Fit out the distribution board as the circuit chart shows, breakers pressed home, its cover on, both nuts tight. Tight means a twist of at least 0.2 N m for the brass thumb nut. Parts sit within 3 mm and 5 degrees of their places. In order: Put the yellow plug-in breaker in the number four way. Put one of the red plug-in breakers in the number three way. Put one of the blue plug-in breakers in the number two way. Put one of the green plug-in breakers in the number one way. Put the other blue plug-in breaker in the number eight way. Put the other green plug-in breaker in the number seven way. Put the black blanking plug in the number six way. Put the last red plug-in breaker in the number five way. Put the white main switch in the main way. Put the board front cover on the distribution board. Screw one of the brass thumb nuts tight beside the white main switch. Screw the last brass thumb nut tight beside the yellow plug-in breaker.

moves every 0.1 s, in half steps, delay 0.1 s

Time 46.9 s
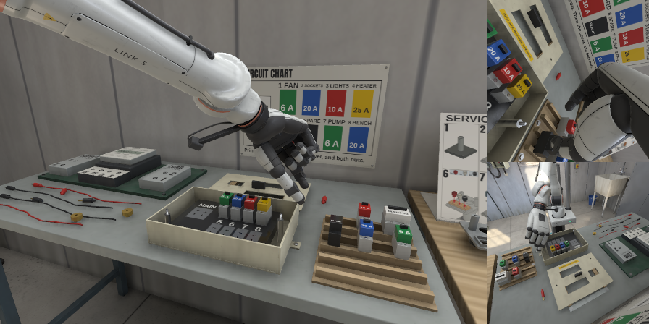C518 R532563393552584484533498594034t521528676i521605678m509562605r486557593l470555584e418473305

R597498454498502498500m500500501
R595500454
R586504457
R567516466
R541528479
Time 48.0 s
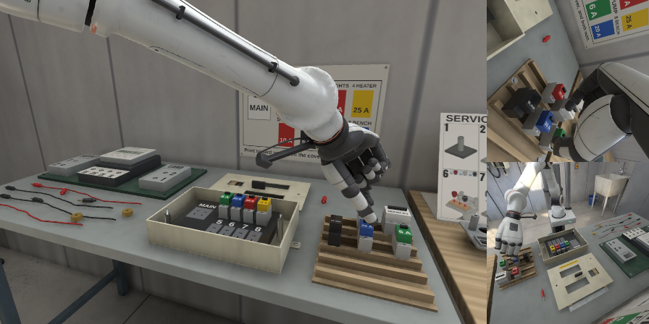C518 R561567380552584483534498594034t521528676i521605678m509561605r486557593l470555584e435478309

hold
hold
hold
R496498499
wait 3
R500524500t500504500i500495500
R500548500
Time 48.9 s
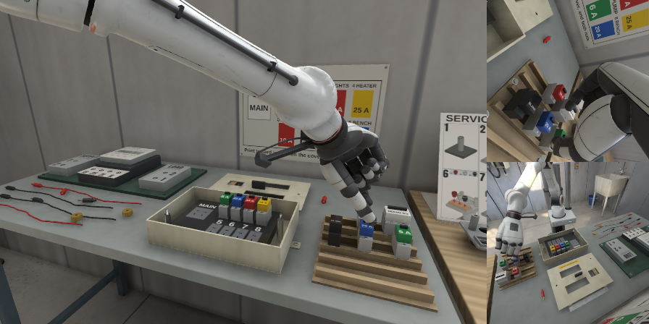C518 R561567380552584483534498594034t521528676i521605678m509561605r486557593l470555584e435478309

R500552500t500504500i500494500
R500536498t500503500i500494500
R498518498t500503500i500494500
Rt500503500i500494499
Rt500503500i500494499
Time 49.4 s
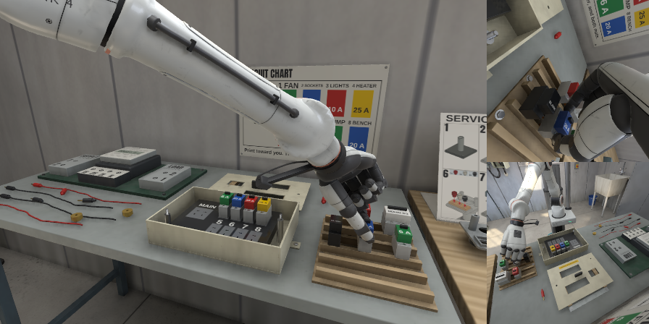C518 R561578380552584483534498594024t521534676i522597678m509561605r486557593l470555584e438480311

Rt500504500
Rt500504500
Rt500504500i499502500
Rt500505500
Rt500505500
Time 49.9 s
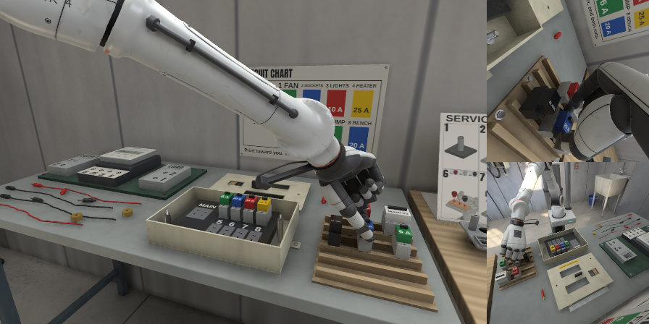C518 R561577380552584483534498594019t521538677i522594678m509561605r486557593l470555584e438480311

Rt501505500
R498494500t501505500
R498474500t501505500
R498450500t501506498i501493499m500500498r500500499l500501499
R496426498t501513496i502485497m500499495r500500496l501501497
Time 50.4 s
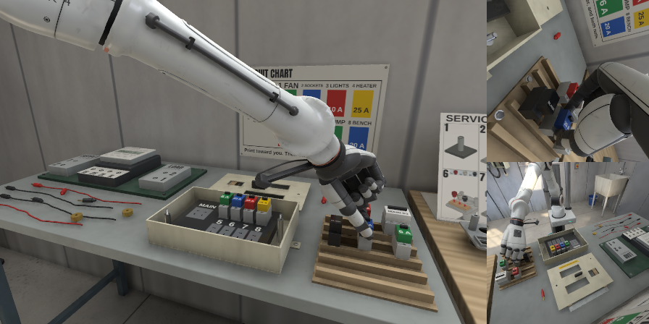C518 R561576380552584483534498594016t521542677i521597678m509562606r486557593l470555584e438479311

R492420497t501517494i503481495l501501496
R472424500t501519494i502481494m500500495r500500496l501501496
R447436503i502481495m500500495r500500496l501501496
R425460505r500500496
R408482506m500500496r500501496l500501497
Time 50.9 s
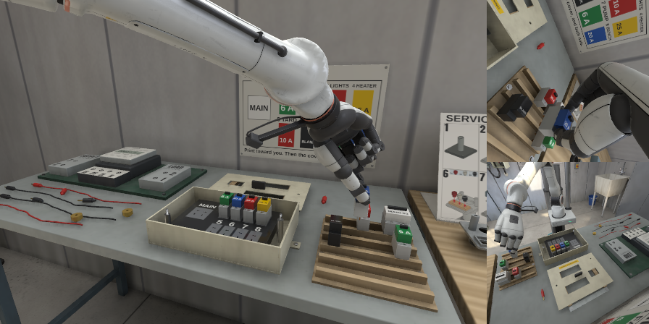C518 R555557380552584483534498594014t521543676i521595678m509562598r486557588l470557579e429475306

R400496507m500500496r500501496l500500497
R402498508m500500496r499501496l500501497
R400500509m500500496r499501496l500501497
R402500508
R398500507499498504500m500502498r500502498l500501498
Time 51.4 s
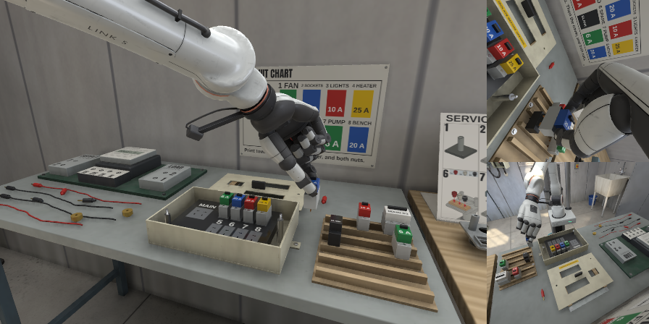C518 R529554383553583483534497594013t521543676i521595678m509561592r486558582l470558574e411471297

R402502508
R414514509
R429530507m500501499r499502499
R453548504
R479558503
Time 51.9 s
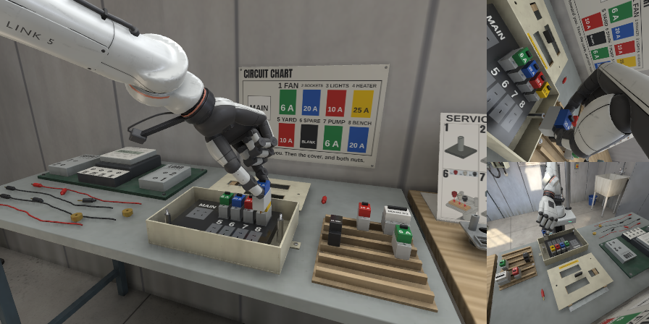C518 R505557384552584484533498594015t521543676i521595678m509563590r486560580l469559572e400471287

R494558503
R498546502
R498526500
hold
hold
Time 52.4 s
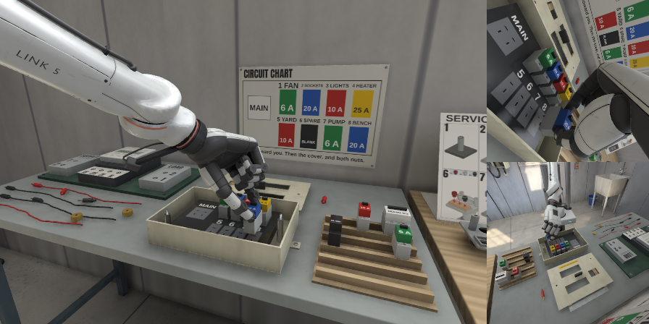C518 R502570385552584483533498594015t521543676i521595678m509564589r485561579l469559572e403471290

hold
hold
R500498498
R502498498
hold
R502500498
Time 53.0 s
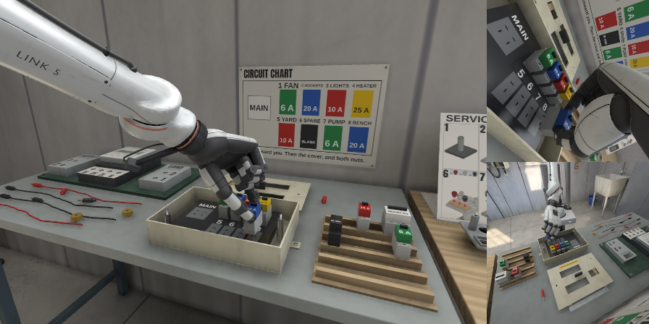C518 R502570385551584483533498594015t521543676i521595678m509564589r485561579l469559572e403471290

hold
hold
R495504495502498500500t500518495
R491508493
R495508495
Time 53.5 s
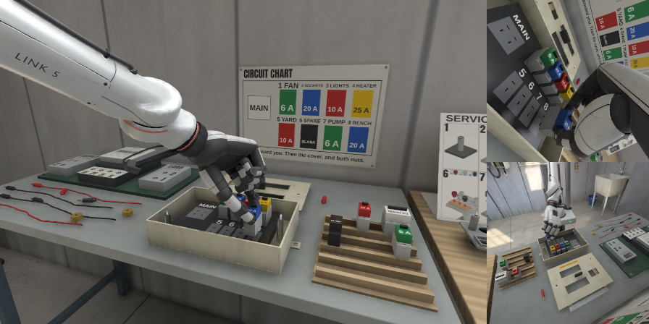C518 R502571384552584484532498595015t521543676i521595678m509564589r485561579l469559572e403471290

R498506498
R502504500
R504502501
R504500501
R504502501
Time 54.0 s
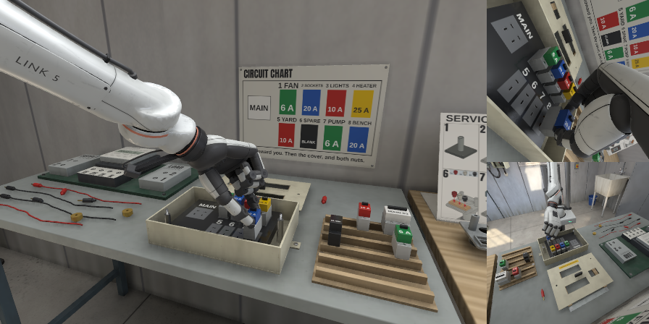C518 R502573384551584484532498595015t520543676i521595678m509564589r485561579l469559572e403471290

R502504498
R500504498
hold
hold
hold
R498508498t501515496i503484495
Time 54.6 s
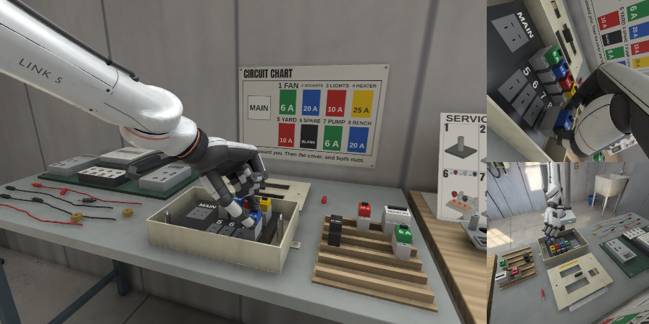C518 R502574384551584484532498595015t520543676i521595678m509564589r485561579l469559572e404471291

R498518498502500498500t501513497i502486496
R500522498t501511498i502487497
R502524498502498500500t501510497i502488497
R504530499t502509498i502489498
R506536497t504510498i502491498
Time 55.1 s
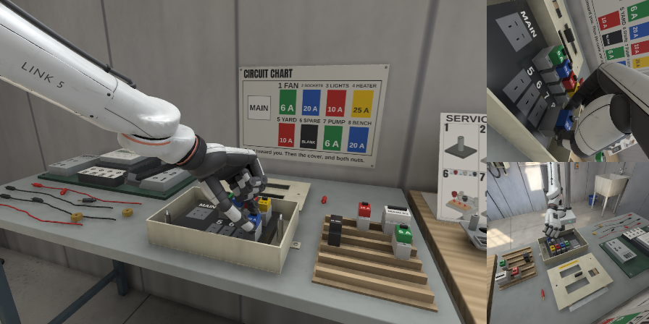C518 R502576384552584486532496595015t519543676i521595678m509564589r485561579l469559572e404470291

R506536497
R509532495t505510499
R506520497t505509499
R504508497i502492499
R504500497
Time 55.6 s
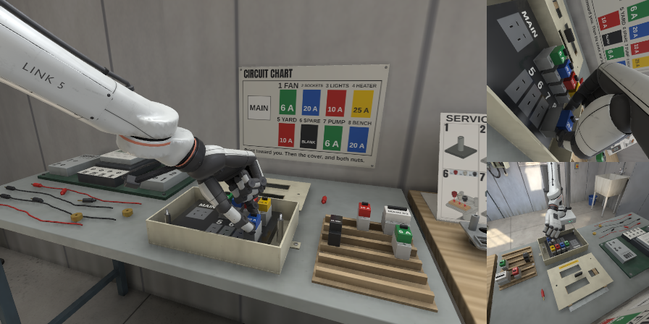C518 R501577384553584486533496594015t517543676i521595677m509564589r485561579l469559572e404470292

R502494496
R502494498
hold
R502496498500500500500t501508498
hold
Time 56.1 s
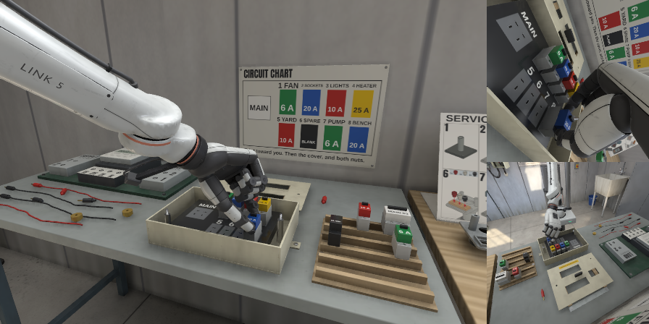C518 R502576384552584486532497595016t520543676i522595678m509564589r485561579l469559572e404471291

hold
R500498498t500506498i500493498
R500496498t500502500i500498500
R500474498t500499500i500501500
R506450497t500499500i500501500
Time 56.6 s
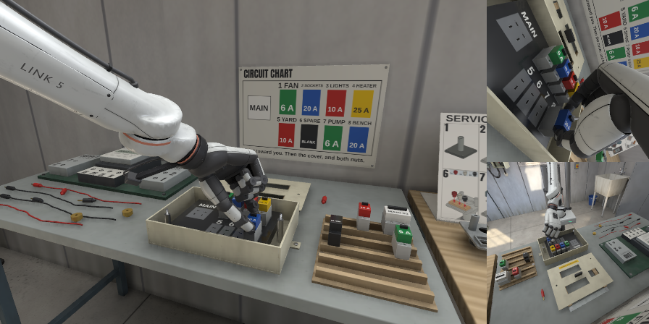C518 R502576384552584485532497595017t520542676i522596678m509564589r485561579l469559572e404471291

R525438495t500498500i500502500
R549444492t500492500i500505500m500499505r500498503l501498503
R574466489t501487500i500510500m500499508r500499505l500498505
R593488486498502500500i500506500m500499508r501496506l501497508
R601498485i499503500m500500509r500498508l501498507
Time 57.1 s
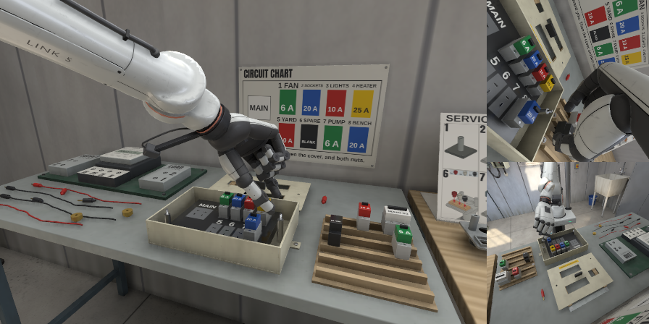C518 R515563382551585486532497595030t521532676i522604678m509563595r486559583l469557576e404471291

R601500485m500499508r500500505l501500504
R599500484499500496500r500501505l501500502
R601500485r500500503l500500503
R601498485m500500501r500500503
R599500484r500499502l500500502
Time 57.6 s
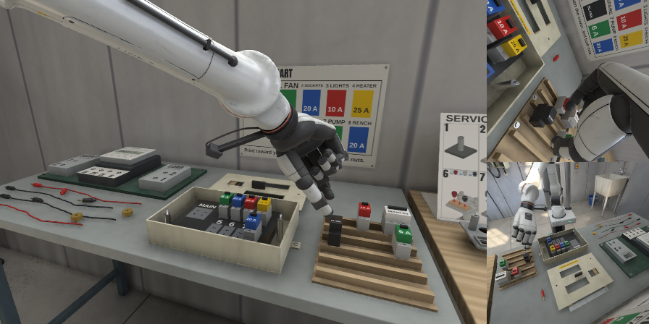C518 R542563379551584484533498594034t521528676i521605678m509562604r486558592l469556583e419472302

R599500484l501500501
R599500484499500496500
R597502486
R590506487
R566518490
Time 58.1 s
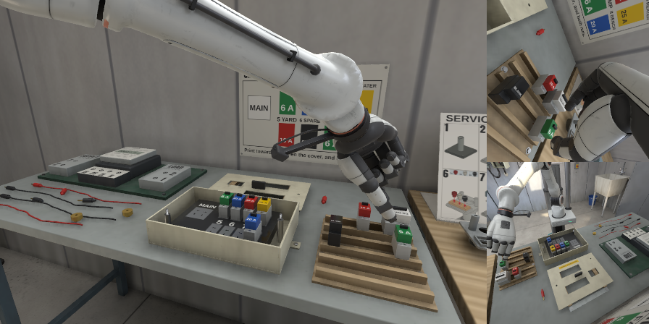C518 R570563375552584483533498594034t521528676i521605678m509562605r486557593l470556585e438479308

R537526493501502496500
R514520498
hold
hold
hold
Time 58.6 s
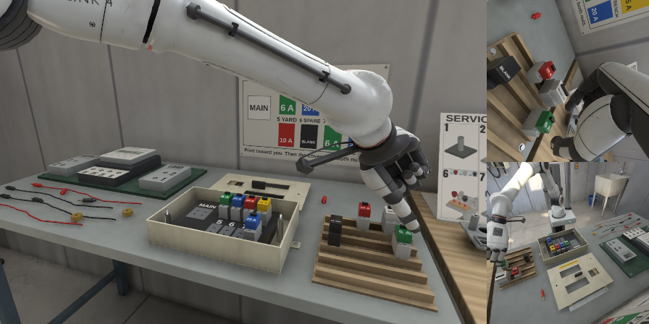C518 R578567374553583483534498594034t521528676i521605678m509562605r486557593l470556585e446483311

hold
hold
R496498499
R494498499
hold
hold
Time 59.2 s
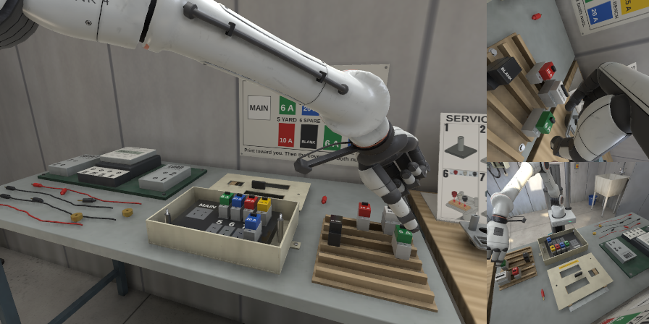C518 R577567374553583483534498594034t521528676i521605678m509562605r486557593l470556585e446483311

hold
R498522498500498500500t500504501i500494500
R498546498
R498550498t500505500i500494500
R498534500500500500500t500506500i500494500
R496516499t500506500i500494500
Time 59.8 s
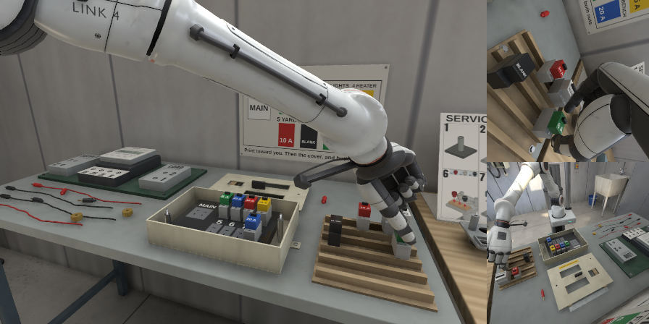C518 R577575374553583483533498594027t522532677i521600678m509562605r486557593l470556585e448484311

Rt500505500i500493500
Rt500505500i500493500
Rt500506500i500493500
Rt500506499i500498499
Rt501508498i501490497m500500499r500500499l500500499
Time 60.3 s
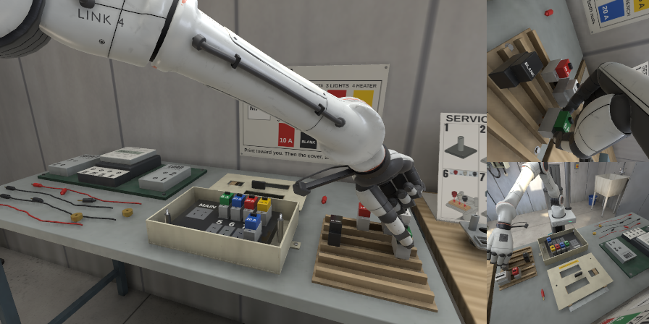C518 R577577374553583483533498594018t520538677i521593679m509562605r486557593l470556585e448485312

Rt502515496i502483495m500500496r500500496l500500496
Rt502511497i502485496l501501496
Rt502510497i502489497m500500495r500500496l501501496
R498494498m500500495r500500496l501501496
R498472498r500500496
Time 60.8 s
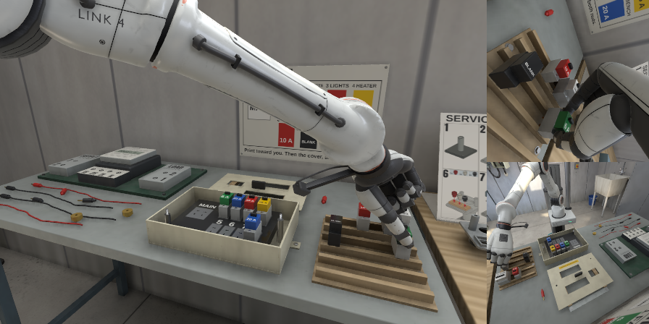C518 R577577374553583483533498594016t520539677i521591678m509562601r486557589l470557580e448485312

R498446498t501511498i501490498m500500496r500501496l500501497
R496424499t501513497i501488497m500500496r500501496l500501497
R490418501t501515497i502486497m500500496r499501496l500501497
R469420504t501517496i502484495m500500496r499501497l500501497
R443436507t502519496i503482495m500501496r499502498
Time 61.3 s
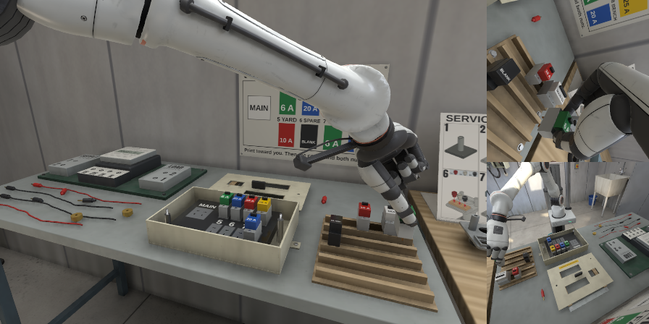C518 R576563374553583484533498595016t521539677i522591678m510562593r486558583l470558575e444482310

R418460512t502521495i503480494r500502498l500501498
R405486514t502522494m499502498
R401498516i503479494r500502499
R399498517
R399498515
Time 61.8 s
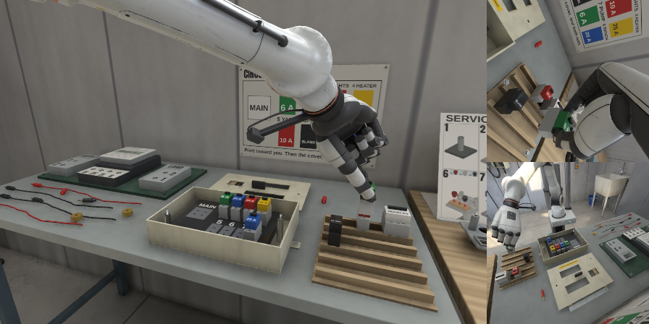C518 R555555378553583484533498595017t521539677i522591678m509564589r486560580l469559572e427474305

R399500515
R397500517
R401498516
R399498517
R399500517499500504500
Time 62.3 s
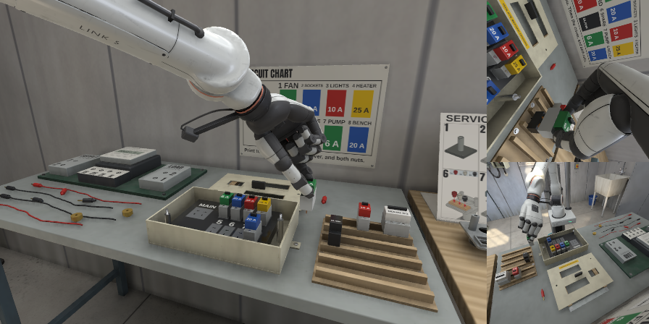C518 R527554382554583484533498595017t521540677i522591679m509564589r486561580l469559572e410471296

R401500516
R403502516
R409514517
R422528514
R448546510
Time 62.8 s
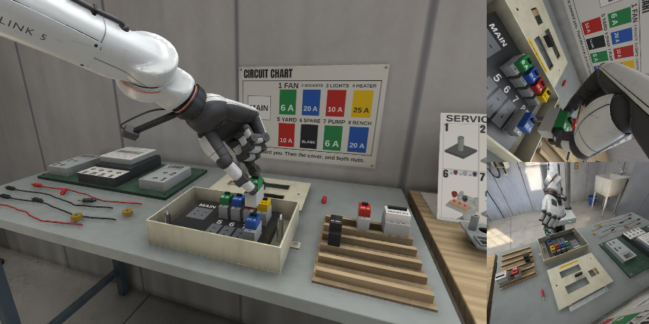C518 R501555387553583483533498595017t521540677i522591679m509564589r486561580l469559572e400471285

R477558503502500502500
R494560501
R498550500
R500526500
hold
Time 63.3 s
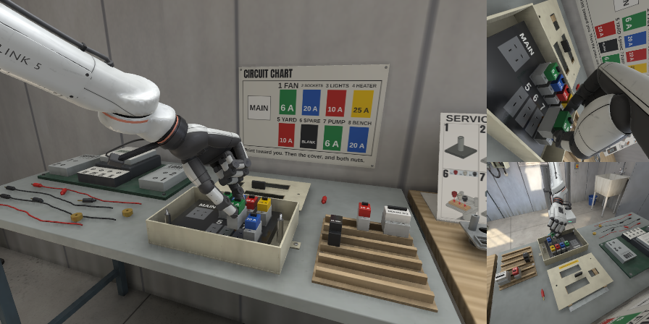C518 R494569388553583484533498594017t521540677i522591679m509564589r486561580l469559572e401471287

hold
hold
hold
hold
R502500498t501521494
hold
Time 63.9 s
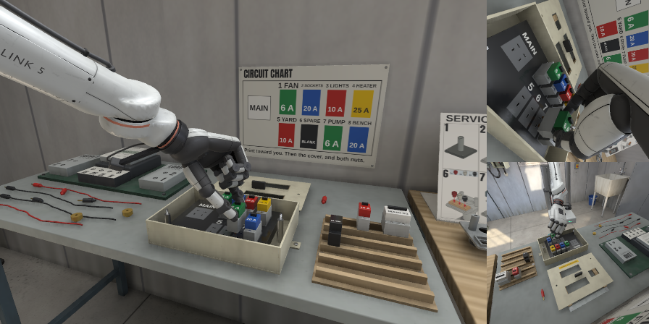C518 R494570388552584484533498594017t521540677i522591679m509564589r486561580l469559572e402471287

hold
hold
R498504500498498500500
R498508500
R498508500
R500504498
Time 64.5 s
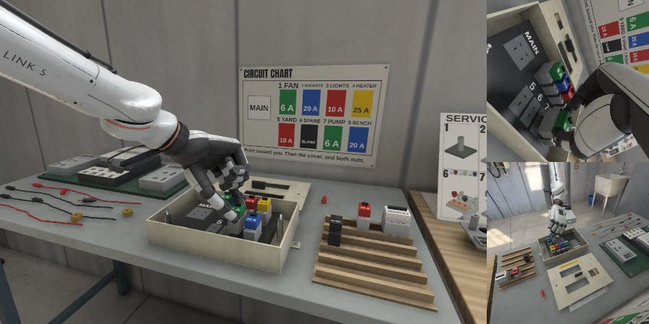C518 R494572388553583483532499595017t521540677i522591679m509564589r486561580l469559572e402471288

R502502498
R504502501
R506502501
R506502501
R502504498
